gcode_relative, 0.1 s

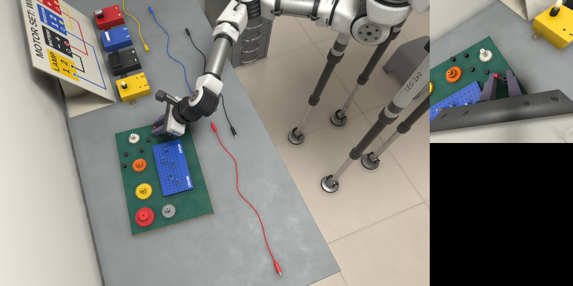R 878 -118 836, 59 -37 -72, -52 -86 1, 23. Base. Camera 938 431 1756, -19 -40 -89, -89 46 -2

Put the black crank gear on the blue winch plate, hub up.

G91 G1 X0.0 Y0.0 Z3.4 A0.0 B0.0 C0.0 S0.0
